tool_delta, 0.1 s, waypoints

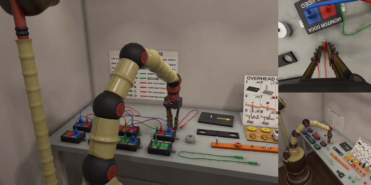R 171 645 1242, 0 100 0, -83 0 55, 21. Base. Camera 1489, -1 33 94, 100 4 0

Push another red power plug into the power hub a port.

R500501505500500500490 B500501500
